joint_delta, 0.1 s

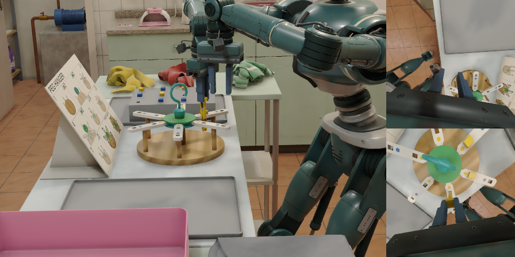R joints 106 30 -99 107 -78 86 -55, 413 -87 181, 1 -2 -100, -76 -65 1, 17. L joints 102 34 -83 99 -77 102 -60, 441 123 259, 0 0 -100, 80 -60 0, 30. Torso joints 384. Base. Camera 1038 1613 697, -31 -89 -32, -94 34 -3

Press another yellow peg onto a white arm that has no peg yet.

R491504498506491489502483 B500500500
